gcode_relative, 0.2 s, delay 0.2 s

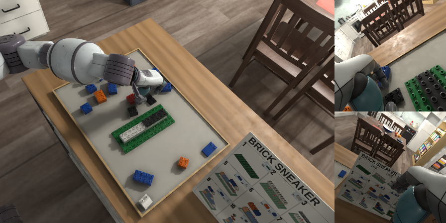R 671 -452 365, 0 0 -100, 100 0 0, 119, tips 21 -14 152, 30 130 154, 6 130 155. L 841 117 28, 0 0 -100, -99 -12 0, 21, tips 24 -29 133, 25 -87 135, 9 -54 92. Base. Camera 505 -319 848, 37 36 -85, 82 -56 12

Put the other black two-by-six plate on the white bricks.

T2 G91 G1 X-0.7 Y0.4 Z-7.9 A0.0 B0.0 C0.0 S18.0
T2 M100 (thumb) 0.0 -3.4 0.5
T2 M100 (index) 0.0 3.7 -0.1
